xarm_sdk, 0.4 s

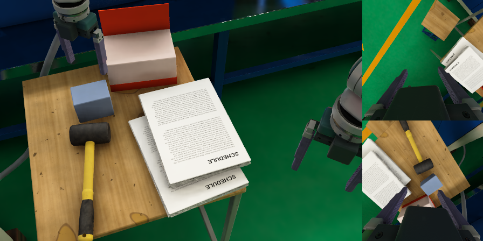R 229 -266 240, 2 0 -100, 3 -100 0, 80. L 309 288 291, 0 0 -100, 0 -100 0, 80. Camera 693 216 848, -54 -28 -80, -45 89 0
right.set_servo_cartesian([229.2, -265.6, 239.8, 179.7, -1.2, 1.9])
right.set_gripper_position(850)
left.set_servo_cartesian([308.6, 287.8, 291.0, -180.0, 0.0, 0.0])
left.set_gripper_position(850)

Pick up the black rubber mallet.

right.set_servo_cartesian([302.5, -233.8, 202.7, 174.3, -11.7, 21.0])
right.set_gripper_position(490)
left.set_servo_cartesian([308.5, 287.9, 291.0, -180.0, 0.0, 0.0])
